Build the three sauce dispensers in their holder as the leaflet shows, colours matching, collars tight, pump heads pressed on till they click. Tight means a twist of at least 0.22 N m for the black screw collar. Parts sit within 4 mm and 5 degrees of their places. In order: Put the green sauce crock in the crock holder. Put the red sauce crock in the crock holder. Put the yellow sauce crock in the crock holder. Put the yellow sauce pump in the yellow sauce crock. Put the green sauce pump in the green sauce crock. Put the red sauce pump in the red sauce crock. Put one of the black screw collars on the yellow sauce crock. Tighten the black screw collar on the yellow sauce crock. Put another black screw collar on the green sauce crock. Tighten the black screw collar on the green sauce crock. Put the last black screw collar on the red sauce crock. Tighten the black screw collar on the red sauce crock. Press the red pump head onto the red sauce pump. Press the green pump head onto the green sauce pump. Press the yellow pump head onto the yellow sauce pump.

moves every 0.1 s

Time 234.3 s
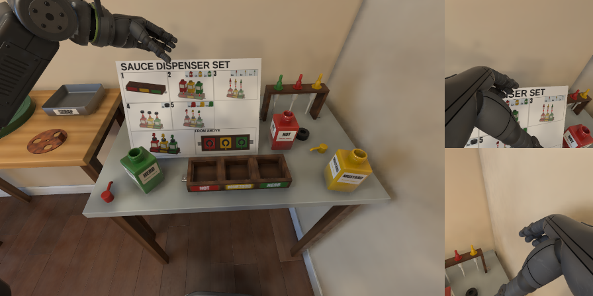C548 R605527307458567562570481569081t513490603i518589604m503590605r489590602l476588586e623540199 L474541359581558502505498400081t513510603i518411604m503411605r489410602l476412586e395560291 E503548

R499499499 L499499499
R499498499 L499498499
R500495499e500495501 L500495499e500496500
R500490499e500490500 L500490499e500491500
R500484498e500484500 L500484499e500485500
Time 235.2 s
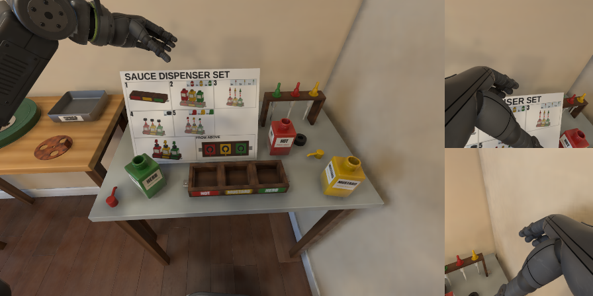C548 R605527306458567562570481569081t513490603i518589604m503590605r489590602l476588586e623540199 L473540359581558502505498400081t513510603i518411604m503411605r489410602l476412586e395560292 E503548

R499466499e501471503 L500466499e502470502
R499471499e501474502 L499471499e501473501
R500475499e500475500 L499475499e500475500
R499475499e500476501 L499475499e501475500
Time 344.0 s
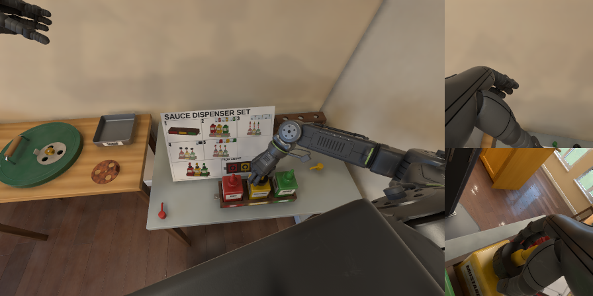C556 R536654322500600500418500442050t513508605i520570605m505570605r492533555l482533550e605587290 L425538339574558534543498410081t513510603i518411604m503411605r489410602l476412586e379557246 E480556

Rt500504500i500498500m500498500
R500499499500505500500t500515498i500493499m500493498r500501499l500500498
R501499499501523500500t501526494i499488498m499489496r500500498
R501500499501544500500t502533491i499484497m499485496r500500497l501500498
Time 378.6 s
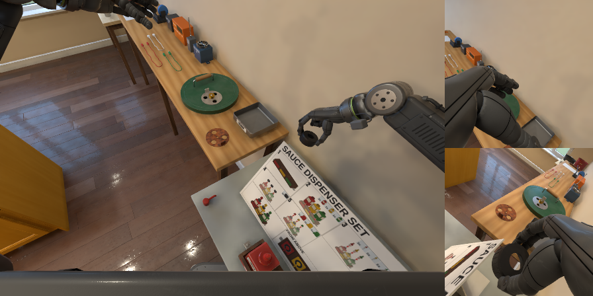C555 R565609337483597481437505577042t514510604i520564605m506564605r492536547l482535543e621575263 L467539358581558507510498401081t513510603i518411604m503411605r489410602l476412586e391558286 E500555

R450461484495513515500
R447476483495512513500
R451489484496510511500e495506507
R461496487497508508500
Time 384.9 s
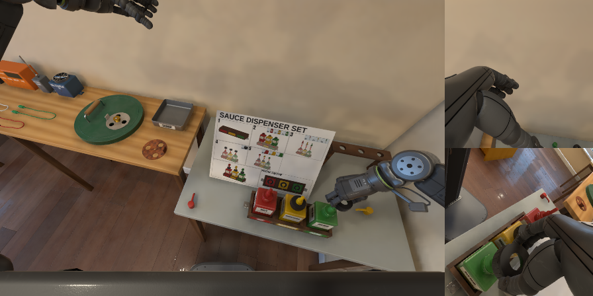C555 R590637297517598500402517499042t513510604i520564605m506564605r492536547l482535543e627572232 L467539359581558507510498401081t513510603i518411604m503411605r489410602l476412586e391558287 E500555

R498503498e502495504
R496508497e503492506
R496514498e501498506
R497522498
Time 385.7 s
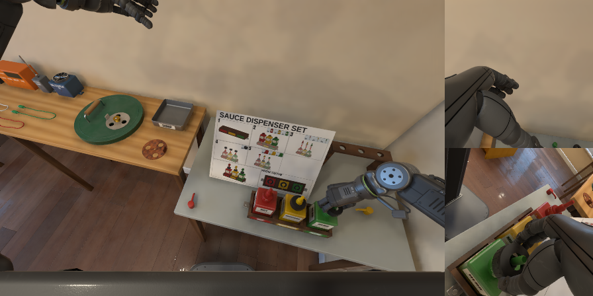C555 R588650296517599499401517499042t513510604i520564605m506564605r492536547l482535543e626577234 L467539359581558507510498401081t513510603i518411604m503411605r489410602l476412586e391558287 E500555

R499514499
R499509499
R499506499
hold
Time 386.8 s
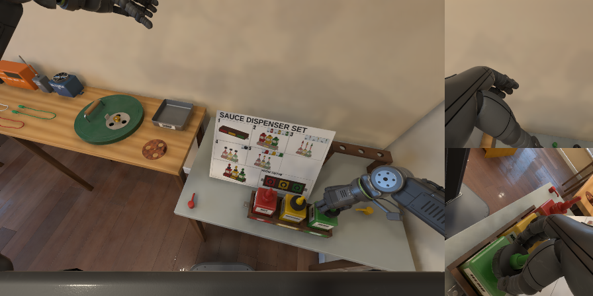C555 R588653297517599500401517500042t513509605i519563605m505563605r492536547l482535543e624581233 L467539359581558507510498401081t513510603i518411604m503411605r489410602l476412586e391558287 E500555

R500500500500516500500i499490499
R500500500500523499500t501521497
R500500500500528499500
R501500500501532499500
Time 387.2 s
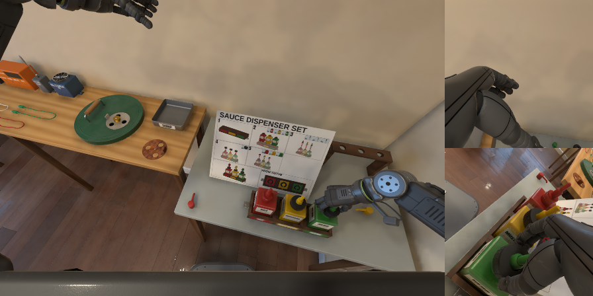C555 R588653297517598495404517522042t512509605i519563605m505563605r492536547l482535543e625579231 L467539359581558507510498401081t513510603i518411604m503411605r489410602l476412586e391558287 E500555

R501500501501532500500t502519497i499491498
R501500501501530500500
R501500500500523500500t503517498m500493499
Rt502517498i499492499
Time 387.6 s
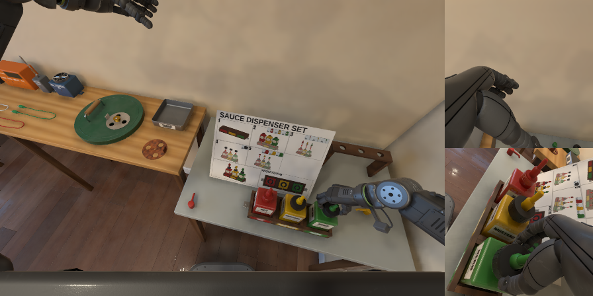C555 R588653297514599491417517554042t513509605i519563605m506564605r492536547l482535543e625578226 L467539359581558507510498401081t513510603i518411604m503411605r489410602l476412586e391558287 E500555

hold
R500500499
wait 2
R500500499500501500500t501512499i500494499m500495499
Rt500504500i500498500m500498500
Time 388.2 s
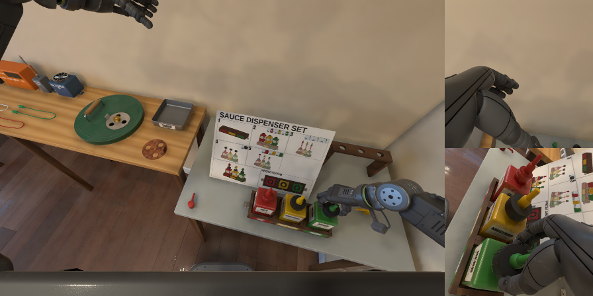C555 R588653297514599490420517557042t513509605i519564605m506564605r492536547l482535543e625578226 L467539359581558507510498401081t513510603i518411604m503411605r489410602l476412586e391558287 E500555

Rt500499500i500501500m500501500
R500500499500499499500t500499500i499502500
R501500498500494501500t500499500i499502500m500502500
R501500498501488503500t500498500i500503500m500503500
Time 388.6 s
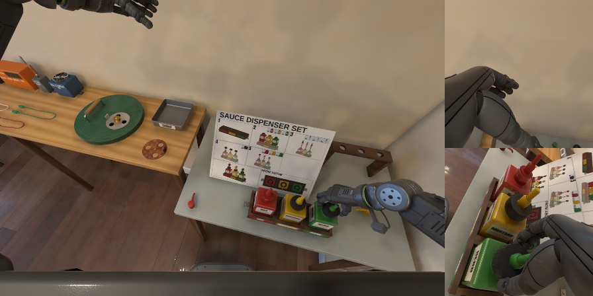C555 R589653297513599490419517556046t513507605i519566605m506565605r492536547l482535543e625578226 L467539359581558507510498401081t513510603i518411604m503411605r489410602l476412586e391558287 E500555

R501499497502478506500t500495500i500507500m500508500r500499501l500499501
R501499497503471508500t500497500i501507500m500509500r500499504
R502498497503466509500t500499500m500506500r500499503l500498504
R502498497503465509500m500502500r500499506
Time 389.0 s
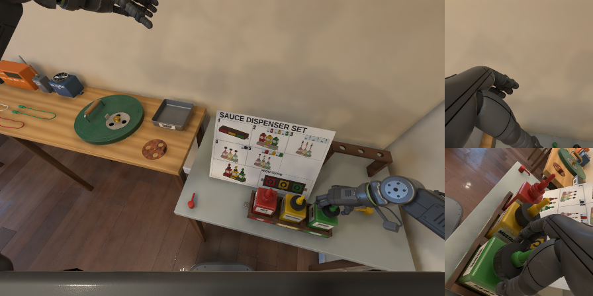C555 R589653297508600496405509531057t513504605i520573605m506574605r492535550l481534544e625578228 L467539359581558507510498401081t513510603i518411604m503411605r489410602l476412586e391558287 E500555

R502498498503470508500t500501500l501499505
R501498498503476506500
R500499498501486504500r500500502l501500503
hold
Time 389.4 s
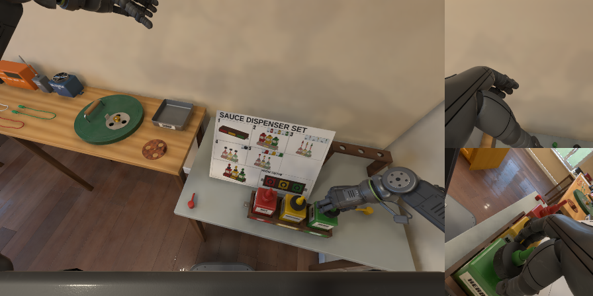C555 R589653296501600500400501501056t513505605i520573605m506574605r492534555l482533549e624582231 L467539359581558507510498401081t513510603i518411604m503411605r489410602l476412586e391558287 E500555

R500499499500498501500
R500499499
hold
hold
Rt500504500i500494500m500494500
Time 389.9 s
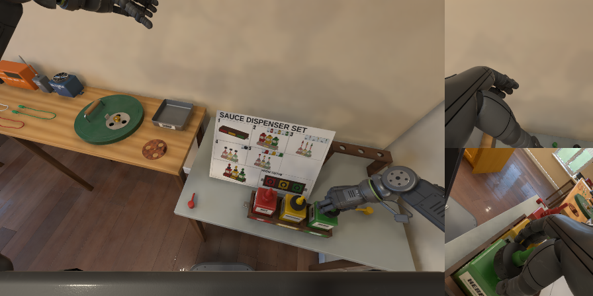C555 R589653296500600500400500499056t513505605i520573605m506574605r492534555l482533550e624582232 L467539359581558507510498401081t513510603i518411604m503411605r489410602l476412586e391558287 E500555

R500500499500501499500t500510500i500489500m500489500
Rt500511500m500489500
R500500499500505500500t500509500i500495500m500495500
R500500499500521500500t500504499
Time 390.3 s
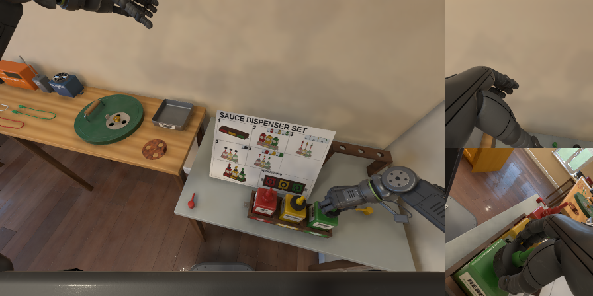C555 R589653296500600500400500501043t513511605i520566606m506566606r492534555l482533550e624582232 L467539359581558507510498401081t513510603i518411604m503411605r489410602l476412586e391558287 E500555

R500500499500540500500t501517497i499491499m499492498r500500498l500500498e502490472
R500500498500555500500t503529493i498485497m499485496
R500500498500561500500t503531492i498484497m499484495r500500497e496492458
R500500498501563500500t503532490i498481495m500481494l501500498e488503455
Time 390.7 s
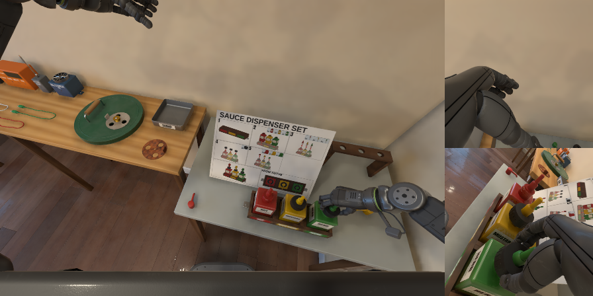C555 R589653296500600499414501551040t512513605i520565605m505567605r492534553l482533548e624578221 L467539359581558507510498401081t513510603i518411604m503411605r489410602l476412586e391558287 E500555

R500499498501563500500r500500498e472525449
R500499498501564500500t504529492i498482496r500500498l501500498
R501499499501564500500t504528492i498484496m499483495r500500498l500500498
R501500499501565499500t504525494i498485497m499485496r500500498e410577461
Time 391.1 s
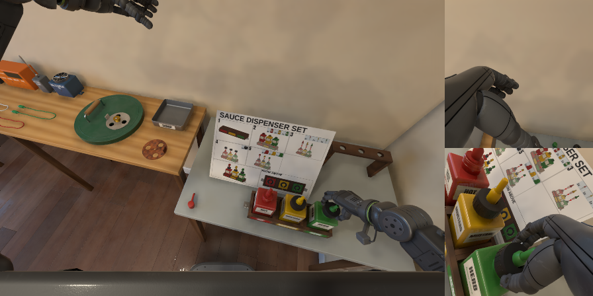C555 R589653296500600499469501595040t512513605i521564605m506566605r492534551l483533546e611591204 L467539359581558507510498401081t513510603i518411604m503411605r489410602l476412586e391558287 E500555

R500500499501565499500t503522495i498487498m499487497r500500498l500500498
R500500499501565499500t502520496i498488498m500488497r500500498
R499500499500562500500t502518496i498489498l500501499e413550510
R499500499500545500500r499501499l500501499
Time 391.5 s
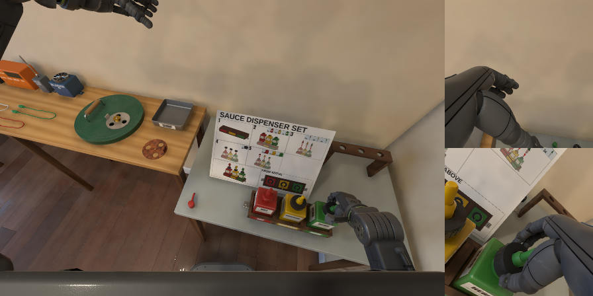C555 R590653297499600500541500591040t513513605i521565605m506566605r492534549l482533544e579613200 L467539359581558507510498401081t513510603i518411604m503411605r489410602l476412586e392558287 E500555

hold
R501499498500509499500t502522496i498487498m499488497l500501499
Rt502524495i498486498m499486497r500501499
Rt502526494i498486497
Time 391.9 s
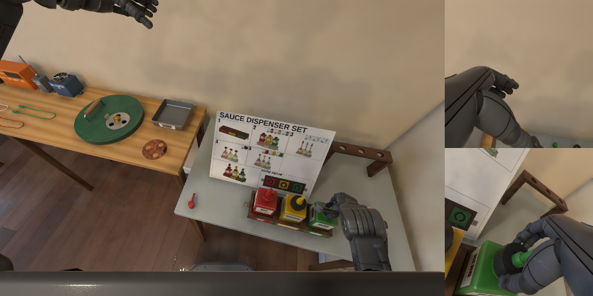C555 R589653296500600500559500581040t514512604i520564605m505565605r491535548l482535543e572616202 L467539359581558507510498401081t513510603i518411604m503411605r489410602l476412586e392558287 E500555

Rr500501499
R500500499t501521496i499488498m500489497
Rt500509499i500495500m500495499
R500500499500499500500t500499500i500501500m500501500
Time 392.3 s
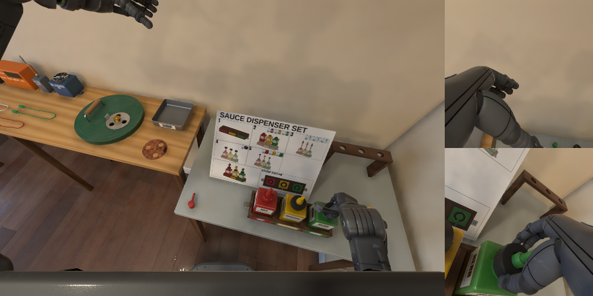C555 R589653297500600500559500581041t514511605i520564606m505565605r492535547l482535543e572617202 L467539359581558507510498401081t513510603i518411604m503411605r489410602l476412586e392558287 E500555

R500500498500498500500i500501500m500501500
R501500498500496500500t500499500i500502500m500502500
R501500499500481500500t500498500i500502500m500502500e533485493
R501500499500462500500t500496500i499505500m500504500r500499501
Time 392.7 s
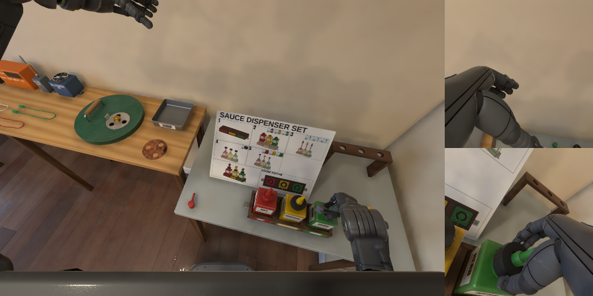C555 R589653296501600500554500584046t514510605i521568606m505568606r492535547l482535543e575615201 L467539359581558507510498401081t513510603i518411604m503411605r489410602l476412586e392558287 E500555

R501500499500447500500t499496500i499506500m500506500r500498503l500499501
R501499498500440501500r500499505l500499504
R501498499500438501500t499499500i500502500m500502500
R500498499500437502500t499500500i500499500r500500503l501498503
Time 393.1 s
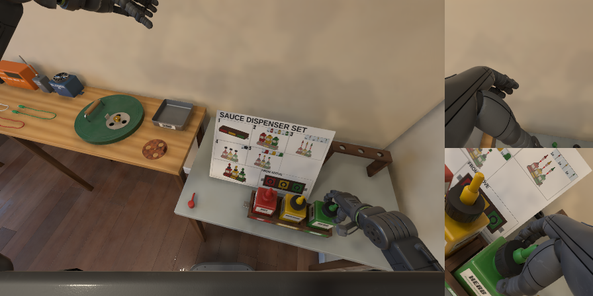C555 R589654296501600500492500600055t513506605i520573606m505573606r492534551l482534546e604596201 L467539359581558507510498401081t513510603i518411604m503411605r489410602l476412586e391558287 E500555

R499498500500438502500l500499504e585402571
R500499500499441501500r500500502e561415580
R502499502500443500500e532452564
R502498502500442500500r500500502
